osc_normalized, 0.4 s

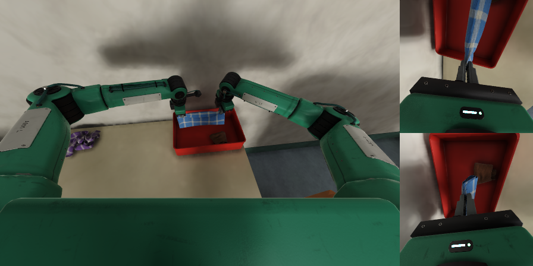R 663 -117 265, 22 3 -97, -92 -32 -22, 4. L 635 99 264, 21 3 -98, -97 -13 -21, 5. Base. Head 0 54. Camera 129 0 806, 58 0 -82, 0 -100 0

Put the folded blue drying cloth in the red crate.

[0.408, 0.051, -0.155, 0.043, -0.089, -0.113, 0.96, 0.408, 0.049, -0.144, 0.012, -0.099, 0.001, 0.93, 0.000, 0.000, 0.000, 0.000, 0.000]
